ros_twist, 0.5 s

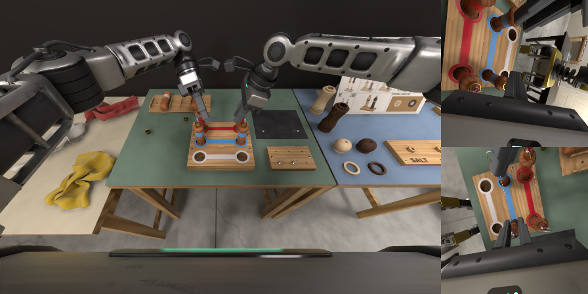R 466 -56 157, 2 33 -94, 100 -1 1, 16. L 464 50 161, -61 -34 -71, -76 0 65, 0. Base. Head 0 55. Camera 112 0 489, 57 0 -82, 0 -100 0

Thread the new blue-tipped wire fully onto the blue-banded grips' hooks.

right_twist: {linear: {x: 0.000, y: 0.002, z: 0.000}, angular: {x: -0.01, y: -1.18, z: -0.02}}
right_gripper: {position: 0.016}
left_twist: {linear: {x: 0.000, y: 0.000, z: 0.000}, angular: {x: 0.00, y: 0.00, z: 0.00}}
left_gripper: {position: 0.000}
cmd_vel: {linear: {x: 0.000, y: 0.000}, angular: {z: 0.000}}
head: {pan: 0.00, tilt: 0.00}
